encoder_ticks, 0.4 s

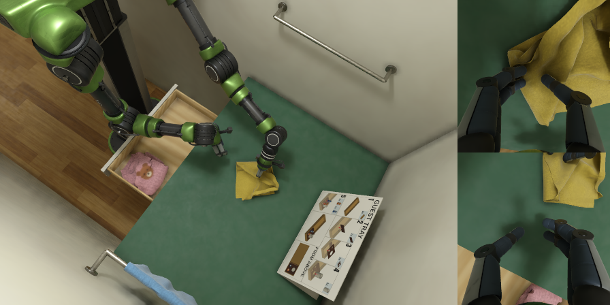R joints -16 3 110 33 -105 67, 510 -51 886, 43 5 -90, 61 -76 24, 30, tips 0 -24 146, 12 22 147, -12 23 147. L joints -16 46 34 38 -66 100, 705 -15 826, 4 4 -100, 11 -99 -3, 23, tips 0 21 145, 12 -20 147, -12 -20 147. Torso joints 638. Base. Camera 685 -501 2170, -10 33 -94, 85 51 9
1870,2083,3298,2420,859,2814,30,0,-24,146,12,22,147,-12,23,147,1866,2576,2431,2475,1295,3186,23,0,21,145,12,-20,147,-12,-20,147,638,0,0,2048

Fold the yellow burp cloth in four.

1870,2084,3297,2421,858,2814,30,0,-24,146,12,22,147,-12,23,147,1867,2584,2405,2481,1309,3173,23,0,20,146,12,-20,146,-12,-20,147,638,0,0,2048
